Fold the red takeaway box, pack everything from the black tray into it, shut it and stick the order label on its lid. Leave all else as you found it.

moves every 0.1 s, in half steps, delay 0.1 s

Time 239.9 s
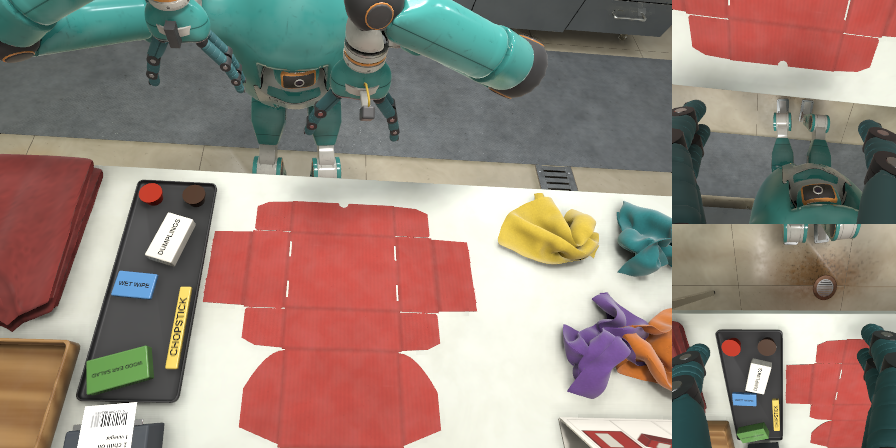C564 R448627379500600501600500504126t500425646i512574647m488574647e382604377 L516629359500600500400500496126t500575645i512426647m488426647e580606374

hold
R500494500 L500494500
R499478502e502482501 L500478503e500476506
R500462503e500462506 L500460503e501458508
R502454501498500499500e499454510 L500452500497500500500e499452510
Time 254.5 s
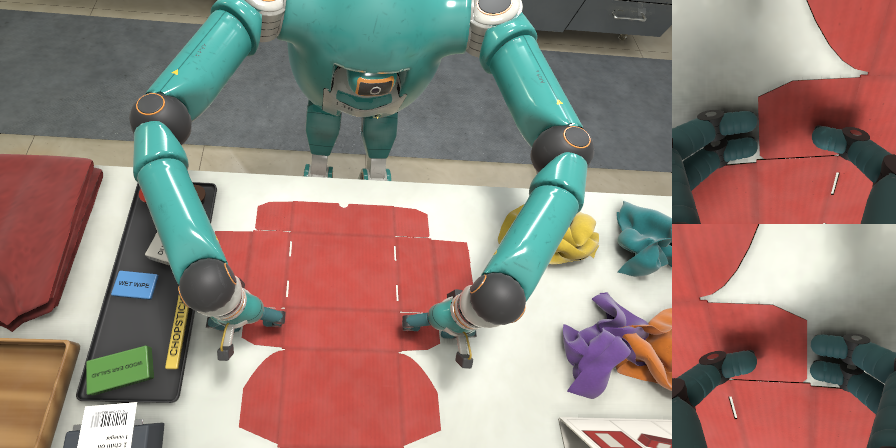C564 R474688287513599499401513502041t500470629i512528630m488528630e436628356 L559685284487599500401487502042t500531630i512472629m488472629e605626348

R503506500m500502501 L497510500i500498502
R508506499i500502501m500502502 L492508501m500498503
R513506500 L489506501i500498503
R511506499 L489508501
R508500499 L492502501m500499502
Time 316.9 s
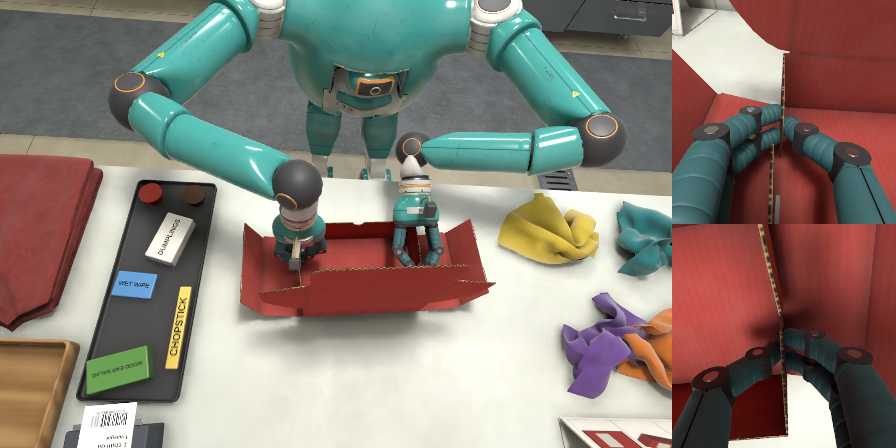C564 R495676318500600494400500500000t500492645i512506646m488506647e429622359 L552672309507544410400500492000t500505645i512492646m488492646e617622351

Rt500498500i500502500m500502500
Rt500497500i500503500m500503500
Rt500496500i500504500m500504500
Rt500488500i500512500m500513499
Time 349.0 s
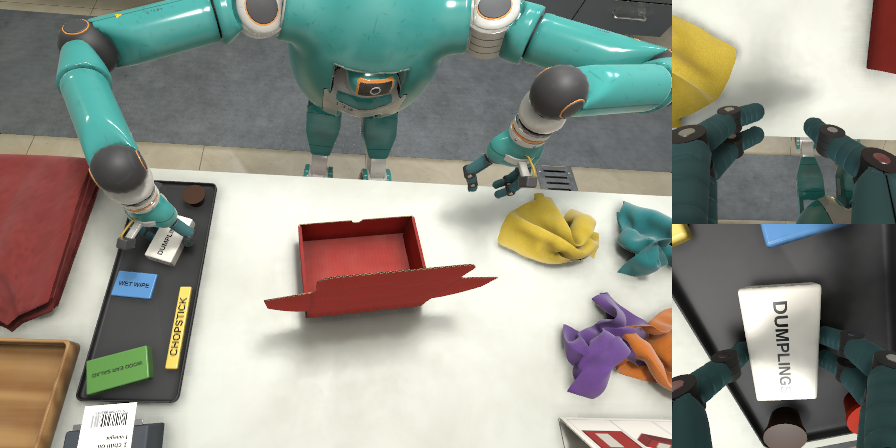C564 R429682328500600500404500527053t500465645i512535646m488535646e396628396 L584652346500600495400500502034t500526645i512475646m488475647e651611378

R500494500
R500472500t500515497i500487498m500487498
R502446501i500486498
R511426499500504500500
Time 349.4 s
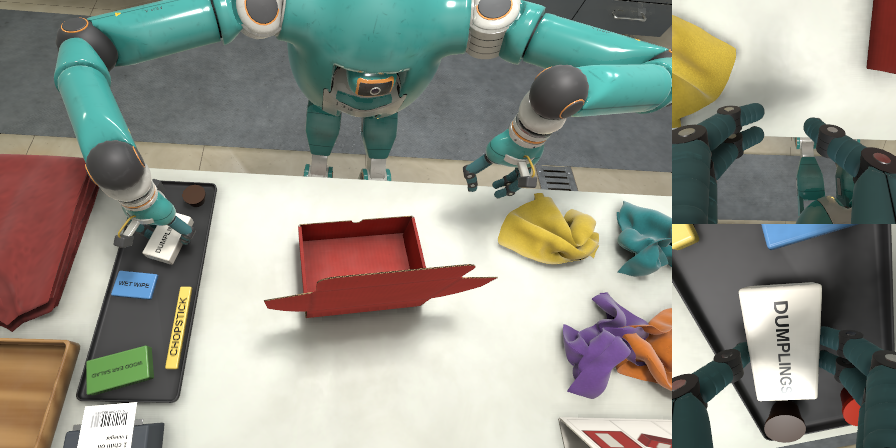C564 R429674328500600500404500528051t500466645i512534646m488534646e396626396 L584652346500600495400500502034t500526645i512475646m488475647e651611378

R525422495500508500500t500516497i500487498
R559440487501518498500e523490457
R590460477501528498500e535482440
R610474473501534498500e545478431
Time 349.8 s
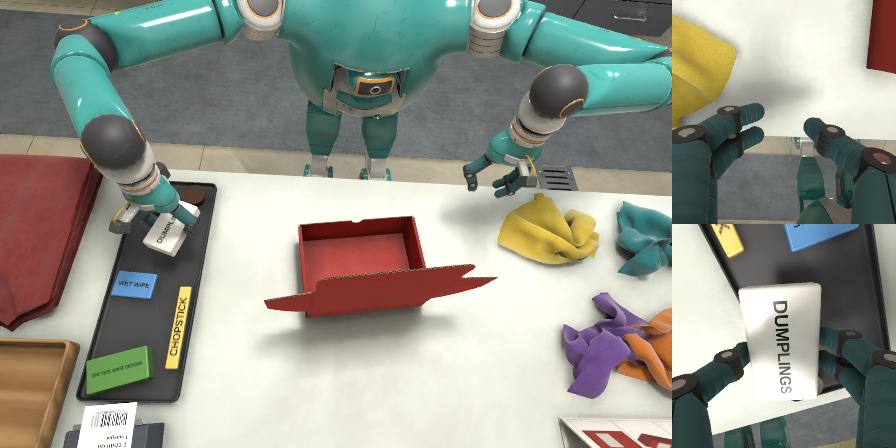C564 R444662325500600500410500543051t500466645i512534646m488534646e401622386 L584652346500600495400500502034t500526645i512475646m488475647e651611378

R614482474501536498500e552484429
R617484471500538500500e562478427
R615488472500538500500e568486429
R617484473500536497500e574476434
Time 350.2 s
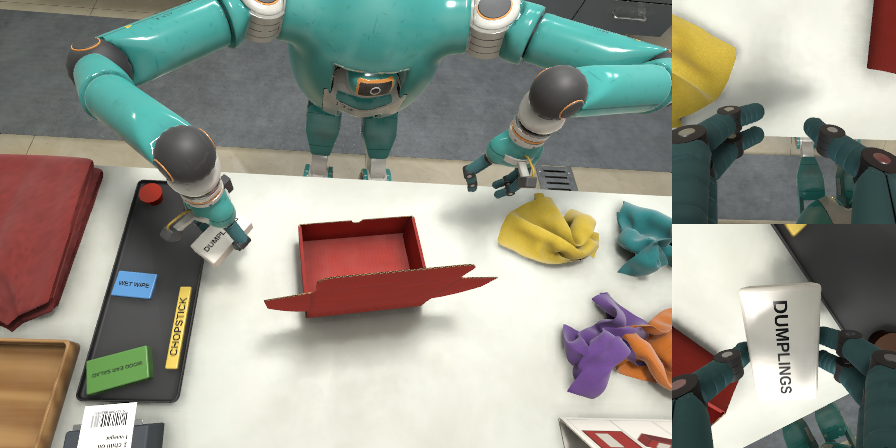C564 R467659319500600500423500564051t500466645i512534646m488534646e415619370 L584652346500600495400500502034t500526645i512475646m488475647e651611378

R616488475500536497500e576478441
R617490479498536499500e581490445
R619498486500538500500e591500446
R618498490501538498500e591496454
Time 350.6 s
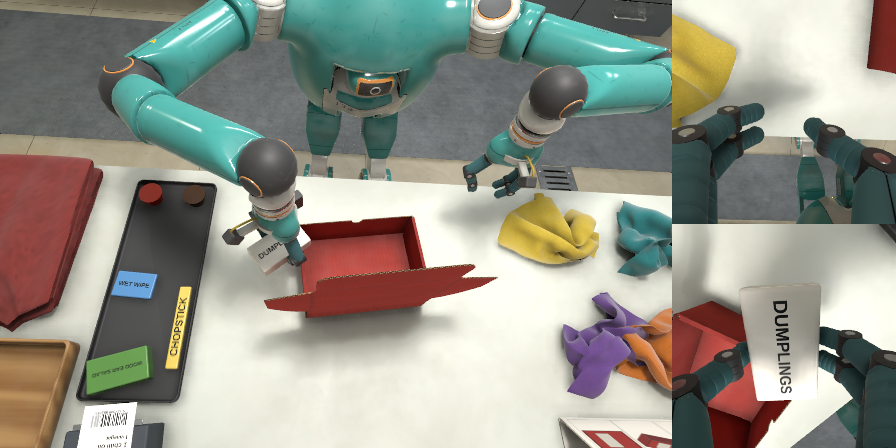C564 R496657314500600500447500585051t500466645i512534646m488534646e434616357 L584652346500600495400500502034t500526645i512475646m488475647e651611378

R620500494500536497500
R620504494498536499500
R617504495500536500500
R612502495500534500500
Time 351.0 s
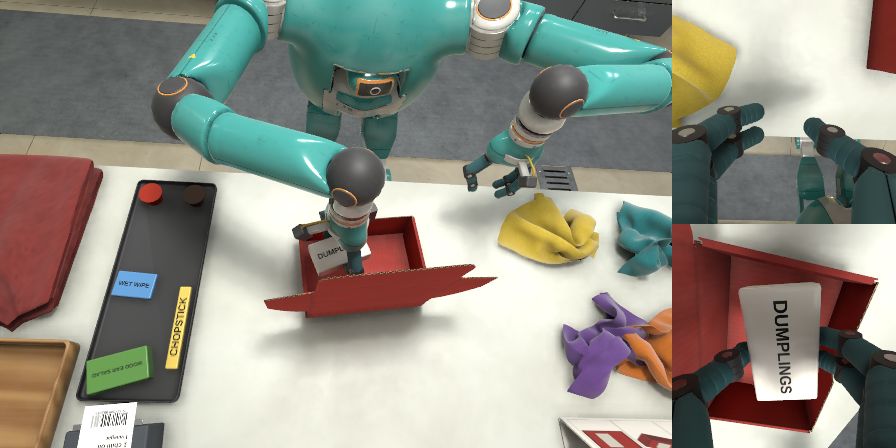C564 R520658314500600500469500595051t500466645i512534646m488534646e456615350 L584652346500600495400500502034t500526645i512475646m488475647e651611378

R602502494498532499500
R579502496498524499500
R557502498498516499500
R528500498498508499500
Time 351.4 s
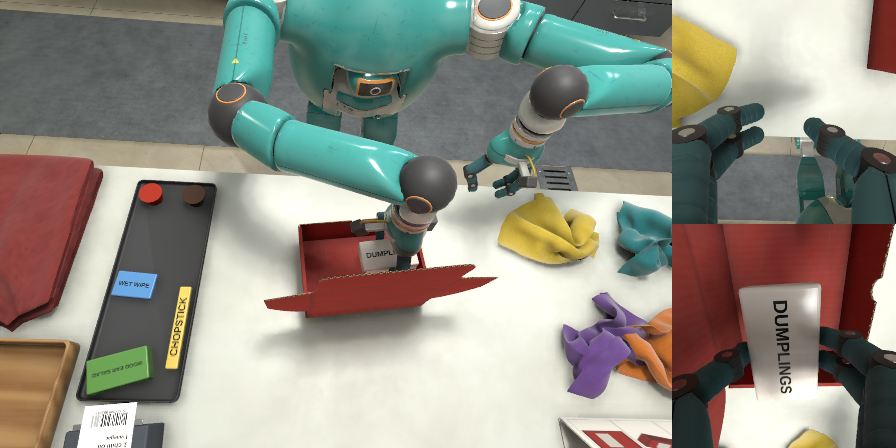C564 R539659313500600500489500599051t500466645i512534646m488534646e473614349 L584652346500600495400500502034t500526645i512475646m488475647e651611378

hold
hold
R499500502
R500502500
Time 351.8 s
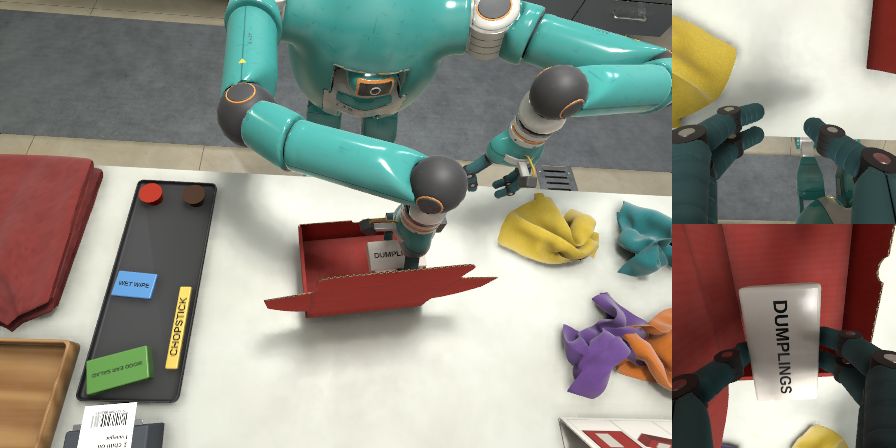C564 R539659313500600499489501599051t500466645i512534646m488534646e474614349 L584652346500600495400500502034t500526645i512475646m488475647e651611378

R500522500
R498546499
R500558497
R500560497500498500500
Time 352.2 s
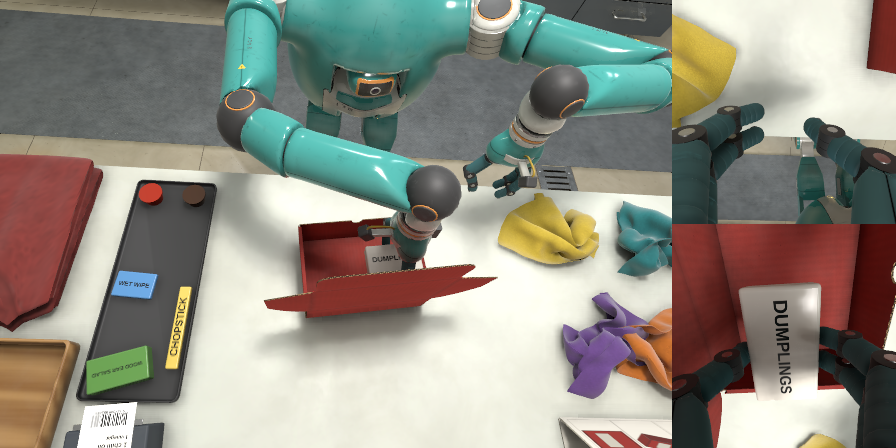C564 R539667312500600500489500599051t500466645i512534646m488534646e473618348 L584652346500600495400500502034t500526645i512475646m488475647e651611378

R500558500
R500556500
R500550500
R500540500
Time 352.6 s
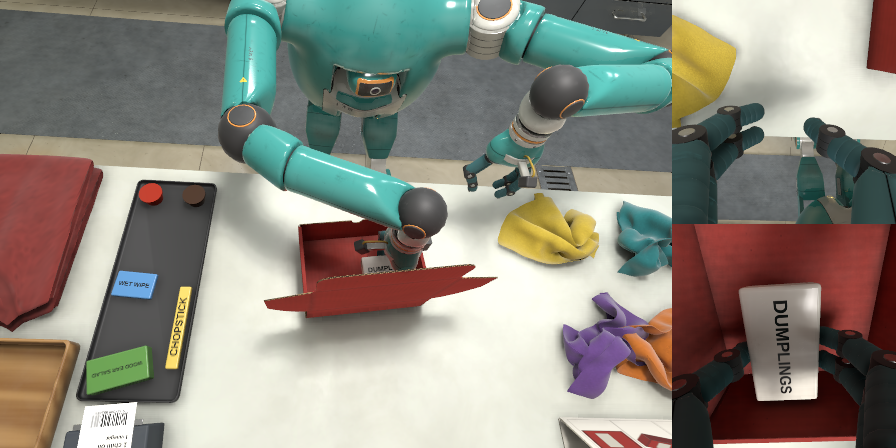C564 R539681312500600500488500599051t500466645i512534646m488534646e473625348 L584652346500600495400500502034t500526645i512475646m488475647e651611378

R498522499
hold
hold
R500500500t500512498i500490499m500491499
Rt500504500i500497500m500497500
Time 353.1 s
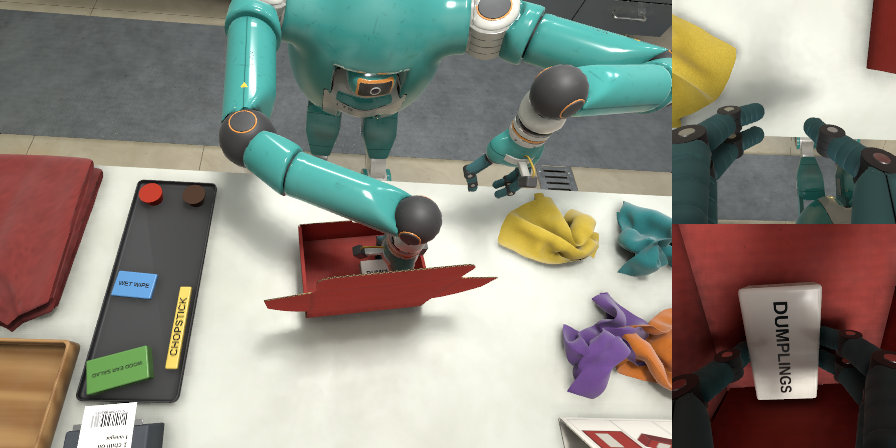C564 R539682312500600500488500599051t500466645i512534646m488534647e472627348 L584652346500600495400500502034t500526645i512475646m488475647e651611378

Rt500499500i500501500m500501500
Rt500498500i500502500m500502500
Rt500497500i500503500m500503500
Rt500496500i500504500m500504500
Rt500494500i500506500m500505500
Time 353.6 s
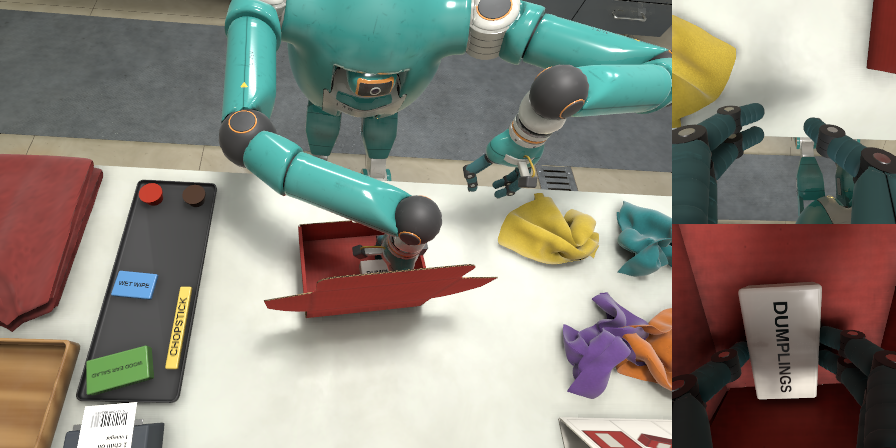C564 R539682312500600500488500599060t500461646i512538647m488538647e472627348 L584652346500600495400500502034t500526645i512475646m488475647e651611378

hold
hold
Ri500501500
R500496500m500501500
R500472500
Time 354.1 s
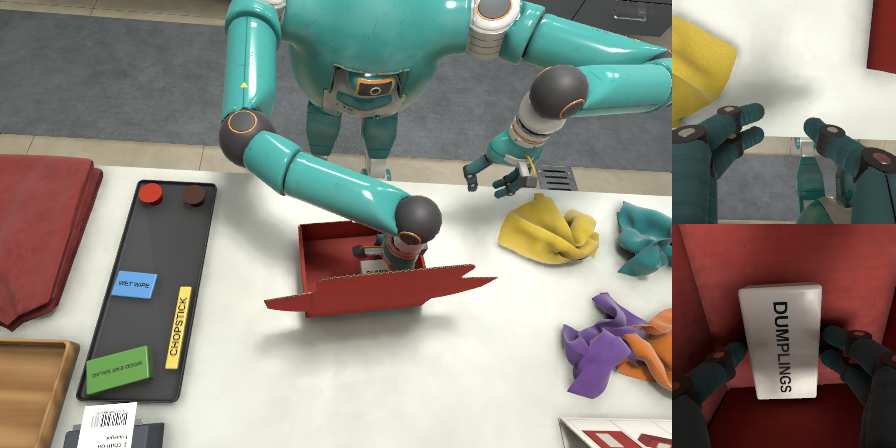C564 R539682312500600500488500599067t500457646i512541647m488541647e472626348 L584652346500600495400500502034t500526645i512475646m488475647e651611378

R500440500
R499408502
R490394505
R450412510
